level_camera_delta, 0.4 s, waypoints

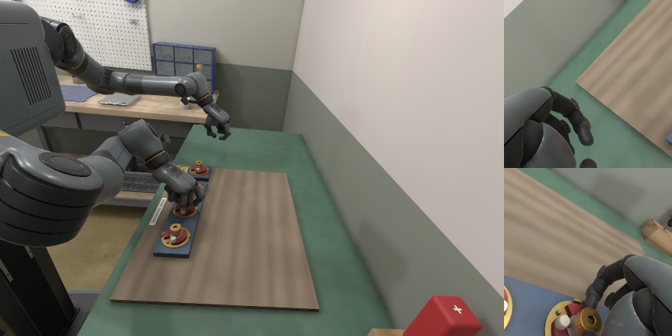R -147 462 548, 3 100 -1, 93 -3 -36, 9, tips 15 29 107, 25 63 109, 6 45 63, -14 43 56. L -96 403 896, 0 100 0, -97 0 25, 5, tips 17 -31 107, 25 -62 109, 6 -43 74, -13 -40 67. Base. Camera 512, 5 51 86, 100 -10 0

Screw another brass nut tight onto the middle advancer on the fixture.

R499499500499518500491t507516492i499483490m500500500r500500500 L500500500500500500501t500500500i500500500m500500500r500500500 B500500500
